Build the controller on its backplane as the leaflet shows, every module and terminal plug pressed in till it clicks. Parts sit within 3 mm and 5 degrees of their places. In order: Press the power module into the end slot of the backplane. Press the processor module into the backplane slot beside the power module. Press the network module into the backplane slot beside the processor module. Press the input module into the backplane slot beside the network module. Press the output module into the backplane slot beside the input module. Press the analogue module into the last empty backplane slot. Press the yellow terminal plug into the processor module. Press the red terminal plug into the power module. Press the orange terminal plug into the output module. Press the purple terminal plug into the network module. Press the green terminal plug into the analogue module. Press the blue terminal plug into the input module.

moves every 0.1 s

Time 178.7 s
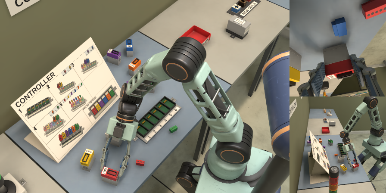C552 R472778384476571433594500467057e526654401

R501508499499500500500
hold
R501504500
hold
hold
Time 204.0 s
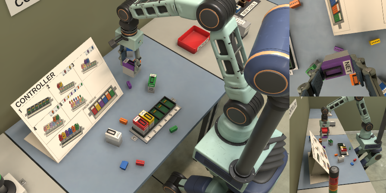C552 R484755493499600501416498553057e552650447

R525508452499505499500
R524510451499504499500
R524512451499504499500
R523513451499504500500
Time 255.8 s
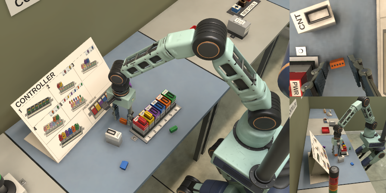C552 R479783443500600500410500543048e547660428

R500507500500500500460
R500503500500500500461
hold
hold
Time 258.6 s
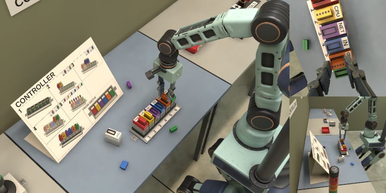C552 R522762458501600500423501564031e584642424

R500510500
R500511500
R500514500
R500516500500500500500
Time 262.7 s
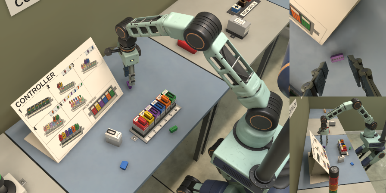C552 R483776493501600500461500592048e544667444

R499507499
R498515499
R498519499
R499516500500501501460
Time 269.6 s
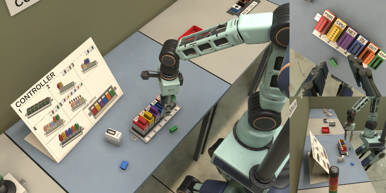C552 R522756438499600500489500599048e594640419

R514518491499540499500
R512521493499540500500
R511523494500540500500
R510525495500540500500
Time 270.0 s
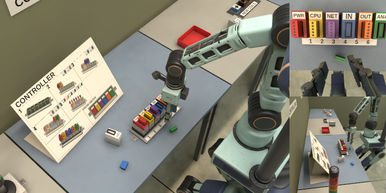C552 R527765435500600500547500588048e594640419

R509524496499536500500
R507521497499529500500
R504517498500521500500
R503513499500513500500
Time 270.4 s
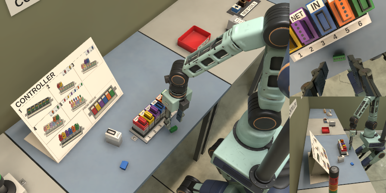C552 R531774434500600500581500559048e589641419

R501507500500507501500
R501503500
hold
hold
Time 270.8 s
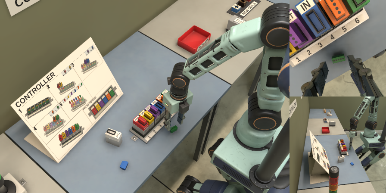C552 R531776434500600500584501554048e588641420

hold
R501507501
R501514501500500499500
R501518501
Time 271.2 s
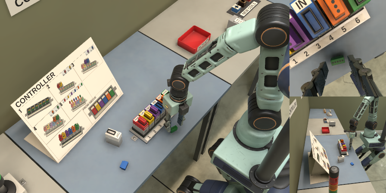C552 R531780434501600500584500554048e585641420

R500517501500500500460e482504499
R500512500501500500460e487503498
R500506500501500500460e493501499
R501502501500500500465
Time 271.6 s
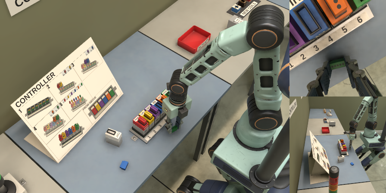C552 R531784434500600500584499554031e579643420

R500502500
hold
hold
hold
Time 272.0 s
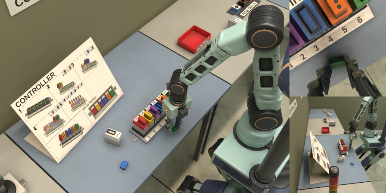C552 R531784434501600500584499554031e579643420

hold
R500490501500504500500
R500476502500509500500
R498463507500520500500
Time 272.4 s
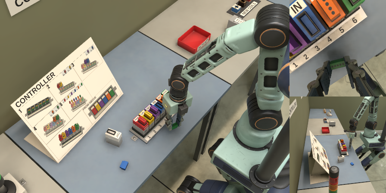C552 R531778435500600500589499545031e584641419

R495458512500530500500
R494458517499536500500
R494461521500538500500
R495468526500538500500
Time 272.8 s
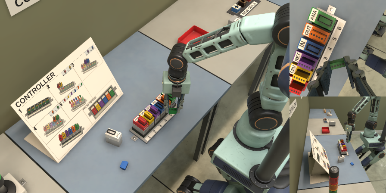C552 R528760443500600500600500494031e595640419

R496476532500537500500
R498486539500536500500
R500495542501533499500
R501502536501525500500
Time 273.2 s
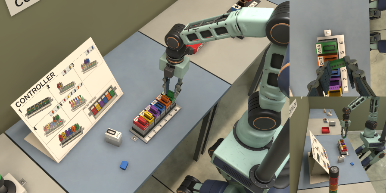C552 R527755459501600500584499445031e593640421

R502506527501517500500
R502507516501509500500
R500507508
hold
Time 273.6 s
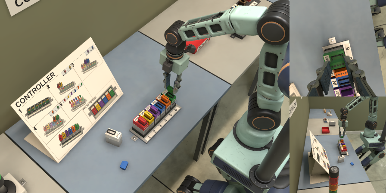C552 R528758465501600500577500436031e588641423

R500501501
hold
R500500500
R500501500
R500506500
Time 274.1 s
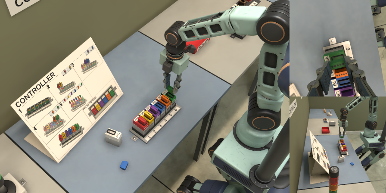C552 R528758465500600500577500436031e588641423

R500512499
R500513499
R500511500500500501500
R500510500
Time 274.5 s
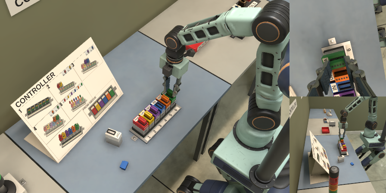C552 R528763465500600500577500436031e585641424

R500511500
R500514500
R500515500
R500514500
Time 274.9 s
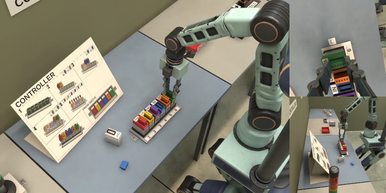C552 R528765465499600500577501436031e584641424

R500513500
R500507500
R500501500
R500500500
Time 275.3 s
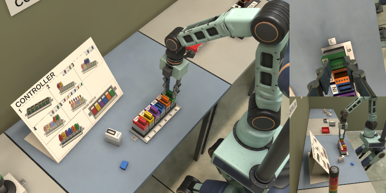C552 R528765465500600500577500436031e585642424

hold
hold
R500500500499500499513
hold
R500500500500500500500
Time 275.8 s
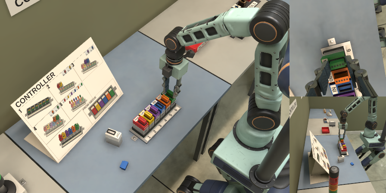C552 R528765465500600499577499436042e584642424

hold
hold
hold
hold
R500499500500500500504e503500503
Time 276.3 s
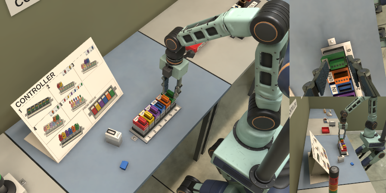C552 R528765465500600500577500436044e584642424

R500492500e508499502
R500484500
R497479494501497499500
R493479487502493498500
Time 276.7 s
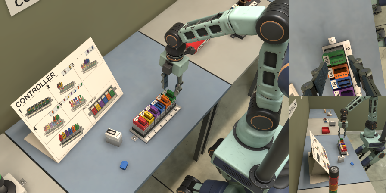C552 R528760465500600500577500437048e589641424

R485480475505486497500
R478483464508479495500
R474489457510475494500
R473494455511472495500
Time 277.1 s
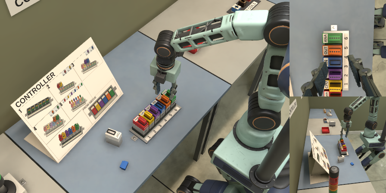C552 R519751450505599513593500462048e590640420

R473499456513470497500
R471503457514468498500
R470508458514468500500
R470512460513468501500
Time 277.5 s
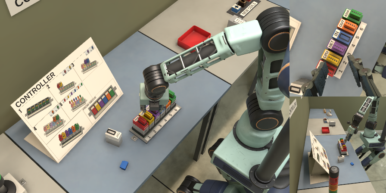C552 R507752431497594534600500509048e584641415

R471517462513467503500
R470522465513467505500
R472527466512468507500
R474530466511469508500
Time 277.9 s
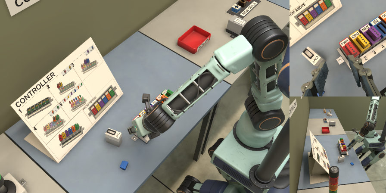C552 R494761415471585545584500555048e575644410

R479529467509472508500
R484526468506477508500
R489521473504482507500
R492516477503486505500
